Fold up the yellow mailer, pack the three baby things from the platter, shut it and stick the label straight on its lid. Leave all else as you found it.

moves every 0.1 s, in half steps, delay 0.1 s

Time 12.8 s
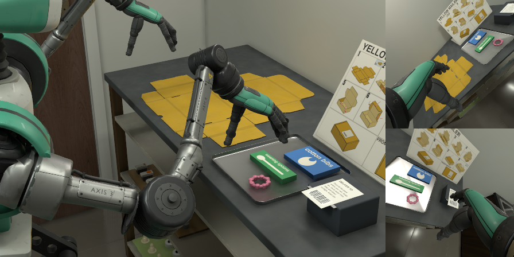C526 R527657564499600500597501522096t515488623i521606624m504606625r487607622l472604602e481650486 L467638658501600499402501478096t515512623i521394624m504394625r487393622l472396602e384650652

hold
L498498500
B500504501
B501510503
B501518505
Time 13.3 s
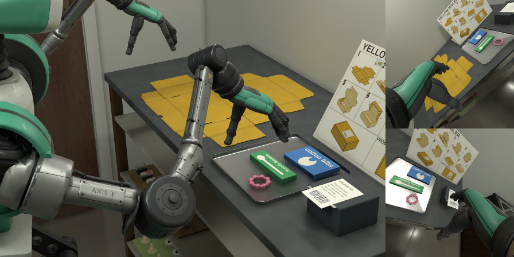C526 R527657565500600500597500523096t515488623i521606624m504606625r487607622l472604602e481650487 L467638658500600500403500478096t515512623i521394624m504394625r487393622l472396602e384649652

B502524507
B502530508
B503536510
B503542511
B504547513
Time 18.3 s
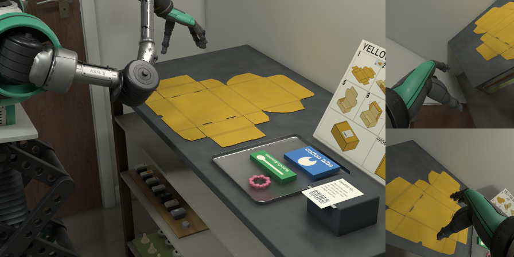C526 R484657713500600500590500545096t515488623i521606624m504606625r487607622l472604602e458650627 L405638790501600499410500456096t515512623i523394624m506394625r490460566l479461560e337658764

hold
hold
R504500498 L504502498i500502501
R517506485498498502500t500506501i500494501m500494500r500494500l500496502e510496479 L526512494500502502500t500494501i500508501m500506500e490490505
R534514467498496504500t500511501i500489501m500488500r500488500l500491504e519490460 L553526488498504504500t500489501m500512500e475470514
R552522450498494504500t500506502i500496501m500496500r500493500l500495503e520496446 L581540480498506506500t500492501i501505500e464440525
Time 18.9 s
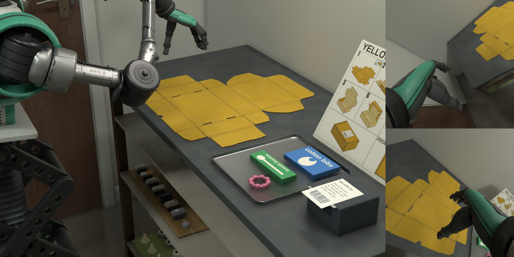C526 R486658711499600499589501545095t515492624i521601625m504602625r488602622l472601604e459649625 L408640790499600499410499456094t515508624i523401626m506398625r490460566l479461560e338658764

R564528441496494506500t500517502i500492501m500495500r500495500l500496502e514504443 L598548475498508506500t500495500i501504500e488438527
R571530433497492508500t500503500i500497500m500497500 L606554474496508506500t500495501i500503500e532464520
R575532432497492508500t500510501i500494501m500496500 L610554476496508504500t500487501i499507501m500505500r500499498l500499498e573498509
R577532430494492506500t501523499i500488501m500492500 L614556475498508504500t500500499i500501500m501500500r500499500l500499500
R577532430494492506500t500495499i500502499m500499500 L614556473498510504500t500504499m500499500
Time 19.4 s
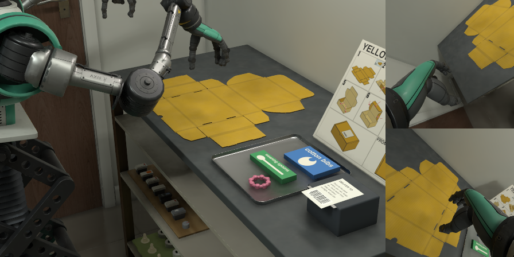C526 R503665696493600496586508551071t515507626i521591627m504594625r488595622l472596607e462650611 L432653784492600497408491462071t515494625i523408626m506408625r490460565l479461559e341647769

R577532430496492506500t500503499i500498499m500497500 L614554473498510504500m500498500r500500501l500501501
R575532430496492506500t500484498i500507499m500503500e500504474 L612554474498508506500
R575532430496492506500i500504499 L612554474498508506500
R575532432496492506500 L614554473498508506500
R577532432494492506500 L614554473498508504500
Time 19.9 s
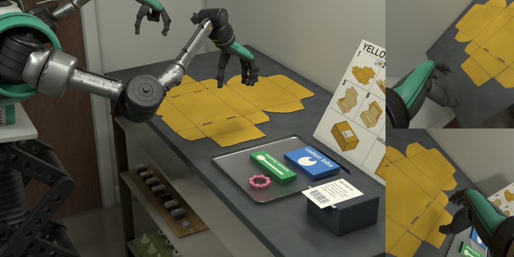C526 R523674678488599491581515557077t515502625i521593625m504593625r488595622l472596607e463650603 L461668778485599495406484470079t515501624i524406626m506406625r490459566l478461560e367652765

R571534436494492506500 L610556474500508504500e598496449
R554546450 L595564477500508504500
R534560467498498502500 L575572480500506504500
R515560485 L543572489
R504548496 L518562497
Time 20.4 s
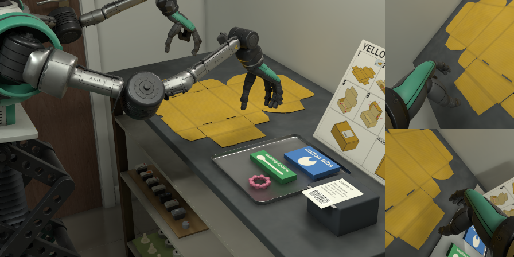C526 R537686665483598487577521560079t515500624i521594625m504594625r488595622l472596607e464648602 L484684773479598495405478476079t515501624i524406626m506406625r490459566l478461560e390650753

R498528500 L502540502
L500514500
hold
hold
R500504500 L500502500
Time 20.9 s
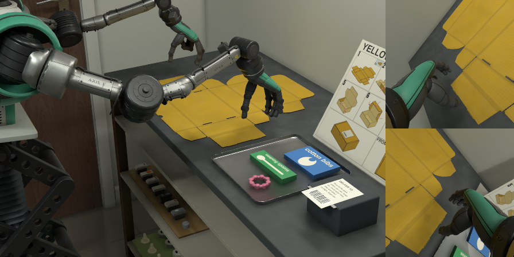C526 R537691665484598487577521560079t515500624i521594625m504594625r488595622l472596607e463650603 L484691773479598495405479476079t515501624i524406626m506406625r490459566l478461560e391652751

R498518500 L498516500
R496532500 L494532498
R494534498500498500500 L494536498
R496528498 L494530498
R496520498 L496520500
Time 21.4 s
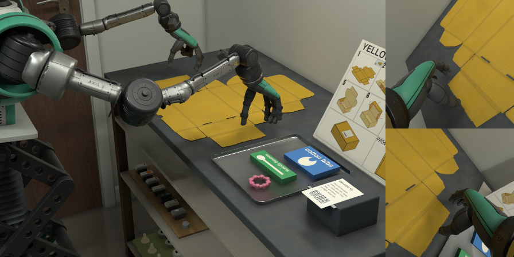C526 R537697665484598487577521561079t515500624i521594625m504594625r488595622l472596607e462652602 L484697773479598495405479476079t515501624i524406626m506406625r490459566l478461560e390655750

R496514498 L496514498
R496510500 L496512498
R498512498 L496510498
R498512498 L498510500
R496510498 L498510500
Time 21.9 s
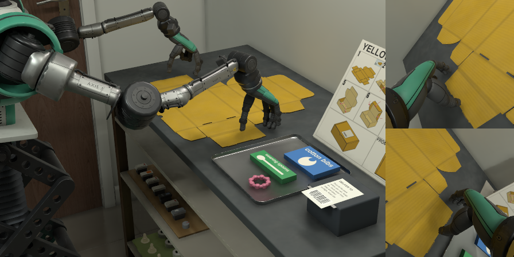C526 R536701665484598487577521561079t515500624i521594625m504594625r488595622l472596607e461654602 L483701773480598495405479476079t515501624i524406626m506406625r490459566l478461560e389657750

R496510498 L498512498
R498510498 L496510498
hold
R498502500m500501500
L500500500
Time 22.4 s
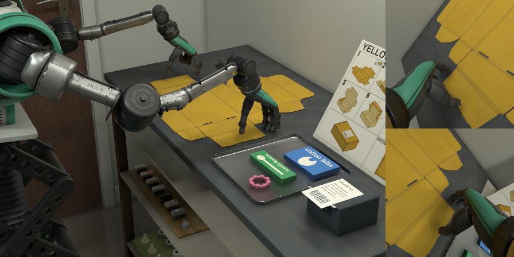C526 R535703665484598487577520561079t515500624i521594625m504593625r488595622l472596607e461655601 L482703772480598495405479476079t515501624i524406626m506406625r490459566l478461560e388658750

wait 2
R500502500 L500502500
R500504500
L500504500
Rm500502500 L500506500
L500508500
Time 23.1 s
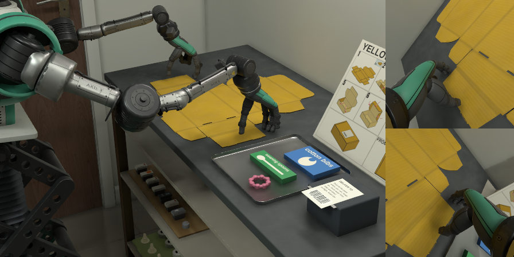C526 R535703665484598488577520561079t515500624i521594625m504593625r488595622l472596607e461655601 L482704772480598496405479476079t515501624i524406626m506406625r490459566l478461560e388658750

Li500499500
R500504500m500502501 Lm500499500
Ri500500501
L500506500
L500506500498500502500m501498500
R500506500
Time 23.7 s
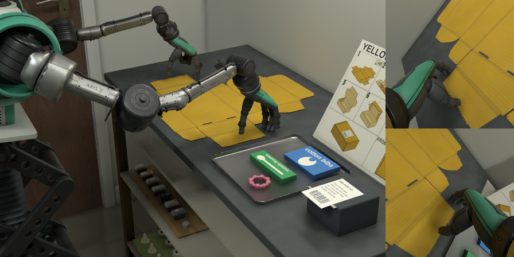C526 R535703665484598488577520561079t515500624i521594626m504594625r488595622l472596607e460655601 L482704772481598496405480476079t515501624i524407626m506407625r490459566l478461560e387658750

Ri500500499
R498506500 L498506498i500498500m500498501
R488506497 L490506495
R475506492498500504500 L477506492
R461506485 L463508485498500504500i500500499
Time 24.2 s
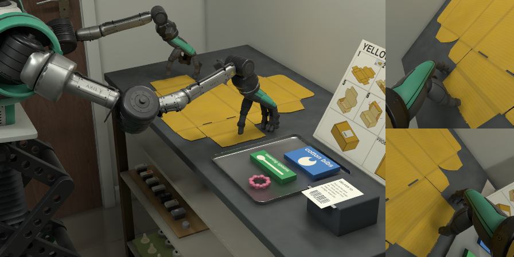C526 R534703664485598488577519561081t515500624i521594625m503596625r488595622l472596607e460656600 L481704772481598495405480476081t515501624i524405626m506403625r490459566l478461560e387659750

R452506477 L450508478i500501500
R446508474m501497500 L444508474i500502500m501503500
R446508474i500499501 L442508474m501504500
R446506474496500504500m501497500 L444508474m501504500
R446506474i500498501 L444506474
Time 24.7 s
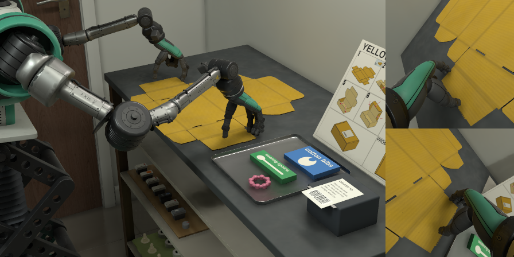C526 R522703659485598488577519561081t515500624i521596625m504596625r488595622l472596607e456661588 L469704766481598495405481476081t515501624i524404625m507405625r490459566l478461560e375664753

R446508474m500497500 L444506474i500503501m500502501
R446508472i500497500 L444508474m499502501
R446506472m500497500 L446508474
R446506472m500497501 L446508474i500503500
R448506474i500498501 L446508474
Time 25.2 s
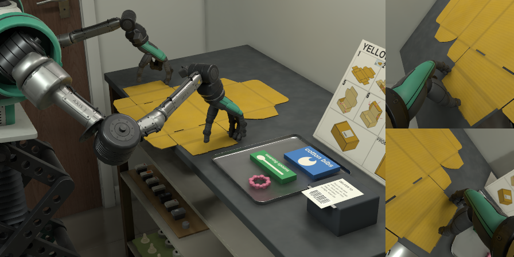C526 R509703652484598488577520560080t515500624i521594625m505594625r488595622l472596607e450663576 L456703760481598495405481476080t515501624i524405625m506406626r490459566l478461560e361668756

R454506477m499498501 L450508478i500503500
R469506484 L467506484i499503501m500501500
hold
Lm500500499
hold
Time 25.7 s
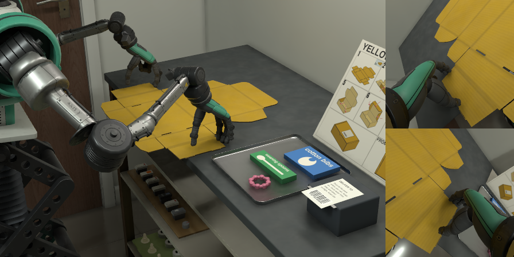C526 R502702649484598488577520560079t515500624i521594626m504594626r488595622l472596607e446663568 L449703756481598495405480476079t515501624i524406626m506407626r490459566l478461560e352668757

Ri500499500m500499500 L498506500t500501500i500501500m500498500
R504490502 L504488502t500506500i500495500m500493500
R512470505500498502500i501499499 L512464501500502504500i500493500
R524460504508486497500i500500499m500500499 L520458466500516498500
R528464500520474495500m500501500 L516470419499530490500
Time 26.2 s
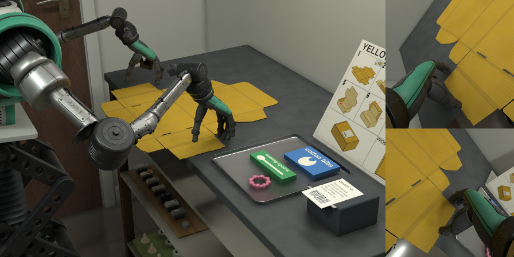C526 R503699649484598488576520562078t515500624i521592625m504593626r488595622l472596607e447662569 L450699756480598495405479477091t515506624i524400626m506401625r490459566l478461560e354667757

R528478494525466492500i500502500 L509484383499540486500
R525486490529464490500m500501500 L507490373499544486500
R525492490529464490500 L506496371499544486500
R525494492529464490500 L509498373497544486500
R525496492527464490500 L507498375497544486500
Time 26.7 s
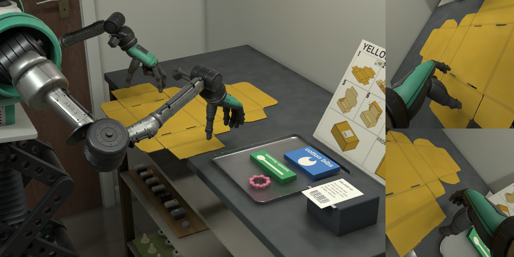C526 R510694649492599507554498584080t515500624i521594625m504594625r488595622l472596607e446660565 L454696726490600500401490513092t515507624i524399626m506400625r490459566l478461560e358671754

R525496490527464490500 L507500383497542486500
R525496490529464490500 L506520413499530488500
R525496492529464490500 L505542454500516494500
R525496492527464490500 L501552484498506498500
R526496494527464490500 L500546498
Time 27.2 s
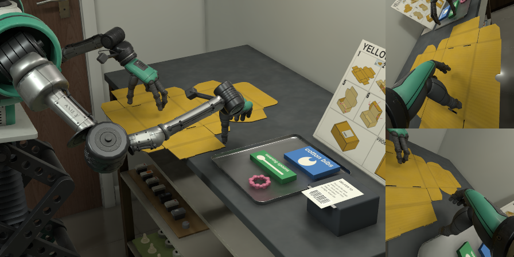C526 R517693647495595530524472593080t515500624i521594625m504594625r488595622l472596607e445663567 L456701704499600501408498539092t515507624i524399626m506400625r490459566l478461560e362676748

R524496494525466492500 L498538500
R520498495521472492500 L500532500
R514498495514482495500 L498528500
R508500499506492498500 L496528502m500497502
hold
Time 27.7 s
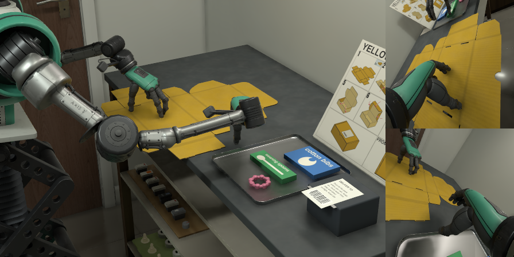C526 R522692646492589546501454589080t515500624i521594625m504594625r488595622l472596607e451663578 L456706704502600500408501539092t514508624i524400626m506402624r490459566l478461560e359677747

Lt501498501m501496502
hold
Lt501498501m501495502
Lt501498501
R506504502 Lm501494502
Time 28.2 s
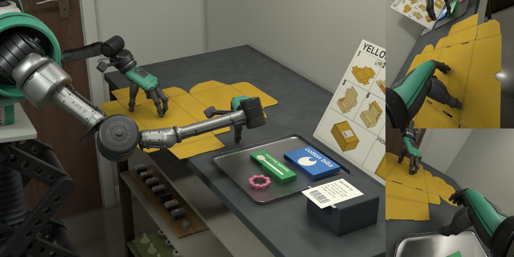C526 R522692647492589546500454589080t515500624i521594625m504594625r488595622l472596607e451663578 L456706704502600500408502539091t515507624i524400626m506402625r490459566l478461560e359677747

hold
Lt501498500m501493502
hold
Lm501492501
Rt515511500i499500501m500512500r500508500l500508496
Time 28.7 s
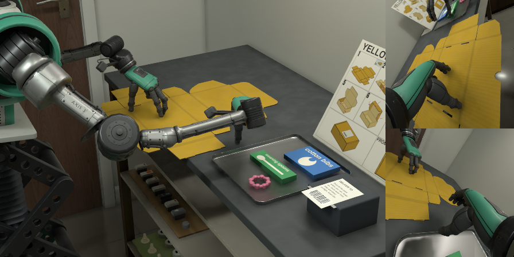C526 R522692647492589545500454589080t515500624i521594625m504594625r488595622l472596607e451663578 L456705704503600500408503539091t515507624i524400626m506402626r490459566l478461560e359677747

Rt518526500i501516496m500516498r499516497l498511495
Rt515527500i502516496m500516497r498516496l497507496 Lt501497501m501492501
Rt511534493i503515495m500516496r498515495l497504497 Lm501491501
Rt507536486i502515494m500516495r498515493l497504497 Lt502497501
Rt504534482i501515493m500516494r498515492l498505497 Lm501490500
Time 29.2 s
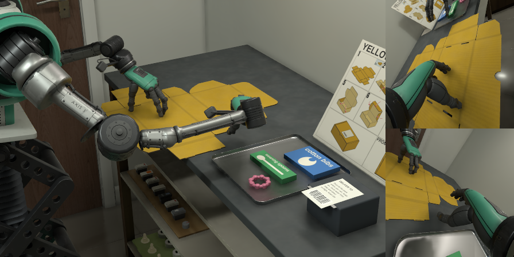C526 R522692647492589545500454589063t537537621i523613621m504618622r485616617l469603603e451663578 L456705704503600500408502539091t515507624i524400626m506401626r490459566l478461560e359677747

Rt500530478i501511494m500513494r499514491
Rt498525477i501506496m500510496r499510494l499505497
Rt499518480i501506496m500507497r500506496l498504497
Rt505511485i500506495m501506497r500504497l498505497 Lm501490500
Rt507506490i500506495m501506497r500504497l498505496 Lm501489500
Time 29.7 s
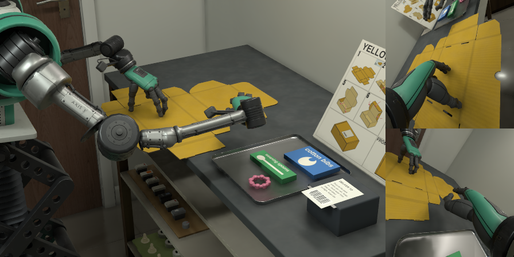C526 R522692647492589545500454589037t540581588i525628612m504636614r484634606l467610599e451663578 L456705704502600500408502539091t515506624i524400626m507401625r490459566l478461560e359677747

Rt508504491i500506495m500505497l499505496
Rt507504491m500504497r499503499l499505496
Rt506504492i501505495m500504498r500502499l499505496 L498528500502500502500m500489499
Rt504503494i501505495l498504496 L496524500509500489500
Ri501505495m500503499l498504496 L494520498514498477500t502498500m500491499
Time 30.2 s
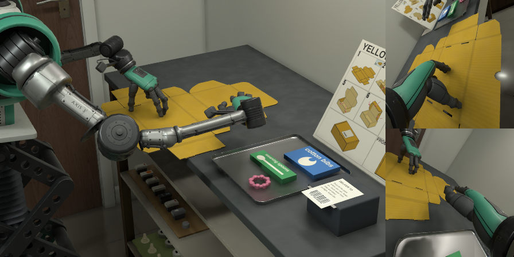C526 R522692647492589545500454589036t552588574i525634607m504645610r483640603l465616593e451663578 L456706704504600502408503538094t515507624i524400626m507396625r490459566l478461560e358677747

Rm500502499l498504496 L492520499518498467500t501495501i500501500m500500501
Ri500504496l499504496 L492522501519498462500t500489502i500504501m500508501r500500498l501499498
Ri500503497 L492522503521500460500t501481503i500507501m499513501r500500497
L494524504521500458500t501479503i499508501m499515501r500500497l501499497
Ri500500499 L496526504521498458500t501480503m500511501r500500497
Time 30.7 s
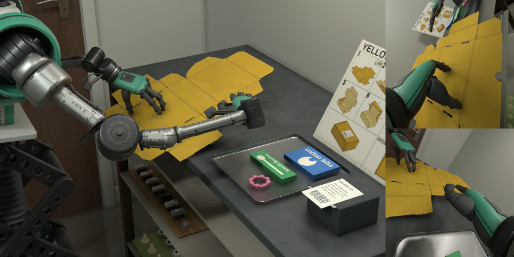C526 R522692646492589546500454589039t554589571i526640602m504647609r484640603l463621588e451663578 L455705703534592518412525541092t515507624i524402626m506398625r490459564l479460558e347679746

Ri500499501 L500526506523498458500t501485503i500504501m500506501r500500497l501500498
Ri500499501 L505526510523498458500t501490502i500501501m500502501r500500497l500500498
R505506514500498502500i500499501 L507526512521498460500t501493501m500500501r500500497l500500498
R505512544504494502500 L509526513519498464500t500494501i500498499m500499500l500500498
R508520580510490503500 L511526515516498473500t500495501m500498500r500499499l500499499
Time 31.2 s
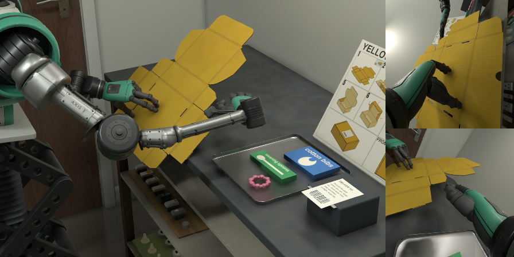C526 R522692648491588546500454589039t554589571i526638603m504647609r484640603l463621588e451663579 L453706702564570533425546547088t515507624i524404627m507403626r490460560l479460554e330684735

R510528612514486505500 Lt500496501i500497499r500499500
R509528626515484507500 Lt500497501r500499502l500500501
R501524626512486505500 Lr500500503l501501502
R495516617510490505500 Lm500498500l501501503
R488510607506494504500 Lt500498500r500501502
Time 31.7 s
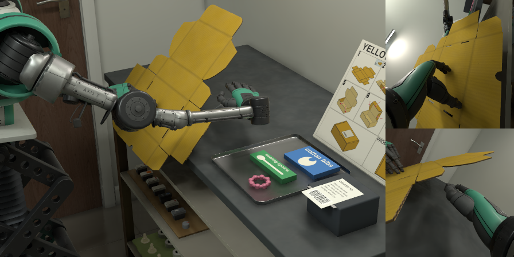C526 R521697676481582555491443582039t554589571i526638603m504647609r484640603l463621588e459658603 L453706702570562536429551549089t515506625i524403626m506402625r490459561l479460555e324686726

R483502598502496502500 L519518519500500502500i500497499r500500502l500500502
R484500583500498500500 L521516518495500514500t500499500m500497500r500500502
R489498565 L521516516490500527500
R499502538 L521516516484500533500m500498501
R503504516 L519516517483500535500l500500501
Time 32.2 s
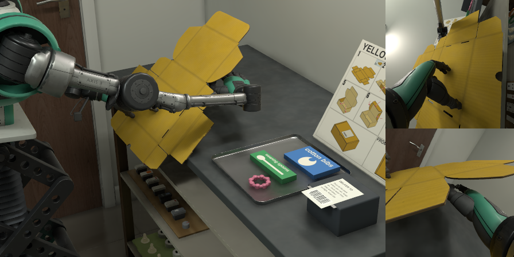C526 R515696697479580556489441580039t554589571i526638603m504647609r484640603l463621588e459653619 L453706702562571533424545547091t514507624i524401625m506403624r490459564l479460558e328684733

L517516517483500537500
L515518515483502539500
Rt501499498 L513518513483502539500
Rt504497497 L511520513483500541500
Rt506496497 L511520511483500543500
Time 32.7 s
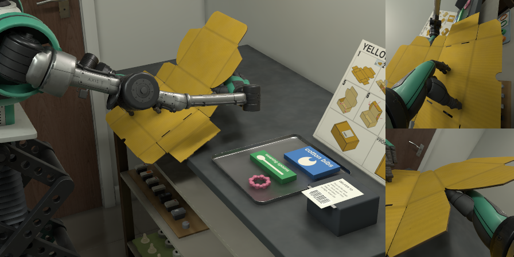C526 R515696698479580556489441580039t554589571i526638603m504647609r484640603l463621588e459653620 L455705703539590519414529542091t515507624i524400625m506402624r490459564l479460559e341680745

Rt505496498 L511520511483500545500
Rt501498498 L509520509483500545500
R502500498498500500500t496500498 L509520509483498543500r500500501
R490492495492500499500t491503497 L507520508485500539500
R475484490486502497500t486505496e481560431 L502520506488500533500
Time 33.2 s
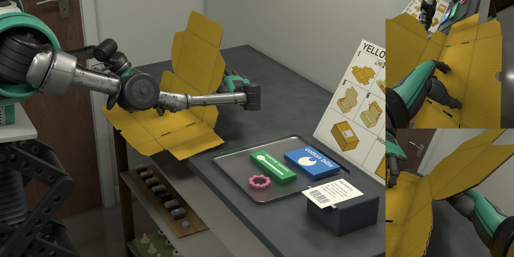C526 R515696698478580555489442581042t554585568i526638603m504647609r484640603l463621588e459653620 L456706704510599504408507539091t515507624i524400625m506402624r490459565l479460559e355677748

R459478483480500498500t485505495 L498518502503500520500
R444474476478498504500t488503496 L496518498520498502500
R440474472475494516500t497501500 L494516496533498491500
R439476468470490528500t508497505 L494516494539498487500t500499500
R445482468468488532500t516493509 L496516496541498487500
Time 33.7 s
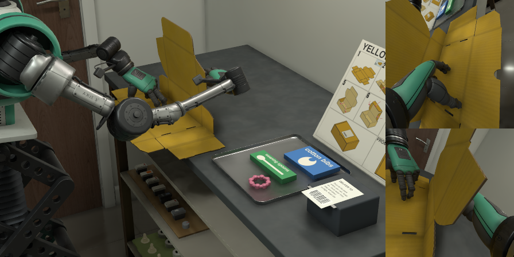C526 R503690691473588538490458590037t539591563i525638603m504647609r484640603l463621588e455664603 L456706704507599515408501538091t514506624i524399625m506401625r490459565l479460559e360677747

R448490470470488532500t518491510 L496516496543498487500
R450498472474488530500t517490508 L496516498543496487500
R454504473478490528500t511493504 L498516498545496487500
R456512473480490526500t501499498 L498514498545496489500
R458518475482488523500t496503496 L498514498545496489500
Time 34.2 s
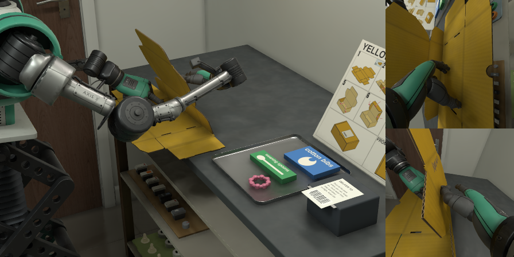C526 R489688682448584513489478597048t561580575i526638603m504647609r484640603l463621588e456662601 L455705703523585548408503539092t514506624i522397624m506400626r490459565l479460559e360679744

R460522477484488523500 L498514500545496489500
R464528479486490523500 L498514500545496487500
R471536482489490515500t499500500 L498514502541496489500
R477542486494490502500 L498512502535496491500t500501500r500501501l500501501
R485542491501492490500 L498510502524496494500i503505502
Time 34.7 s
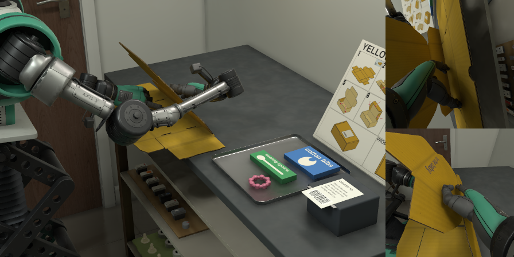C526 R479695676434575497482488598045t556583571i526639602m504647609r484640603l463621588e455664601 L455706702532559574408502538092t515506624i521396624m506400626r490459565l479460559e362682740

R492542495507494483500m500499500
R498528498507496485500i499498502m499498501 Li504506502
Ri499497503m497497502 Li504507502
Ri498495505m496493506
R500506500i497493506m495490508 Li505508502
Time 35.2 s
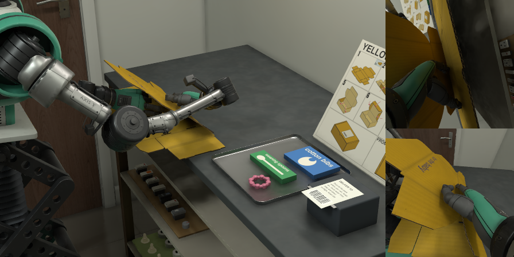C526 R478701675441581500478484596047t556583571i527640601m505649606r484640603l463621588e453667598 L455706702533552578407502538093t515507624i521397625m506400626r490460566l478461560e363682738

R500504500i496492507m496489509 Li505508502
R504484502491504509500t500500499m497491508 Li505509502
R514460505486508521500i496494505m499494506 Li505510502
R531446514495512508500i498498503m502495506 Li505510502
R548444523511514485500i502502499m506500501e518476499 Li506510502
